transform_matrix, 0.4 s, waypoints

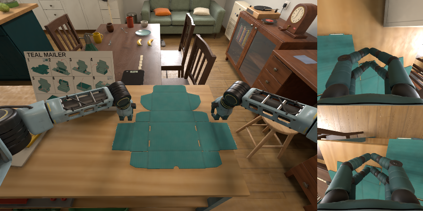R 596 -287 44, 37 -5 -93, -93 -3 -37, 0, tips 19 -5 130, 19 8 131, -19 7 130, -19 -7 130. L 592 153 43, 36 6 -93, 93 -1 36, 0, tips 19 5 130, 19 -8 131, -19 -7 130, -19 7 130. Base. Head 0 47. Camera 135 -1 595, 68 0 -73, 0 -100 0
right matrix: 0.009 -0.929 0.370 0.596 -0.998 -0.031 -0.051 -0.287 0.059 -0.369 -0.927 0.044; gripper: 0.000; thumb: 0.019 -0.005 0.130; index: 0.019 0.008 0.131; middle: -0.019 0.007 0.130; ring: -0.019 -0.007 0.130
left matrix: -0.013 0.931 0.365 0.592 0.998 -0.010 0.061 0.153 0.061 0.365 -0.929 0.043; gripper: 0.000; thumb: 0.019 0.005 0.130; index: 0.019 -0.008 0.131; middle: -0.019 -0.007 0.130; ring: -0.019 0.007 0.130
base: 0.000 0.000 0.000
head: 0.002 0.819

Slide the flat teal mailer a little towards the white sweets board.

right matrix: 0.010 -0.926 0.378 0.596 -0.998 -0.032 -0.051 -0.283 0.059 -0.377 -0.924 0.015; thumb: 0.019 -0.003 0.130; index: 0.019 0.005 0.129; middle: -0.019 0.003 0.129; ring: -0.019 -0.003 0.129
left matrix: -0.011 0.928 0.372 0.593 0.998 -0.012 0.059 0.149 0.059 0.372 -0.926 0.014; thumb: 0.019 0.003 0.130; index: 0.019 -0.005 0.129; middle: -0.019 -0.003 0.129; ring: -0.019 0.004 0.129
